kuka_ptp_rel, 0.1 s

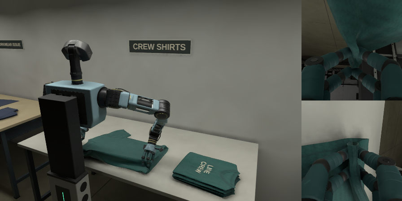R joints 65 60 -118 91 97 -74 -147, 227 -345 37, -64 1 -77, -77 7 64, 0, tips 18 -3 131, 19 9 132, -19 10 133, -19 -3 130. L joints 73 46 -118 131 -80 73 -8, 110 135 171, -71 1 -71, 3 -100 -4, 1, tips 19 10 129, 19 -6 128, -19 -5 128, -19 5 127. Torso joints 832. Base. Camera -895 -878 865, 87 39 -30, 40 -92 -2

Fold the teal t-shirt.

L: PTP_REL {A1 -0.05, A2 0.03, A3 -0.04, A4 0.01, A5 -0.08, A6 -0.03, A7 -0.01}
L: GRIP(0.0)
